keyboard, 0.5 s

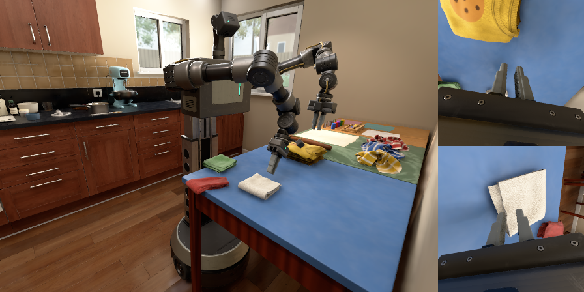R 220 365 759, -35 84 -41, -55 -54 -64, 20. L 463 224 938, -13 99 -10, 62 0 -78, 15. Base. Camera 1266, 1 33 94, 100 -2 0

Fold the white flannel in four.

R> d2 r19 w4 i4 q4 l4
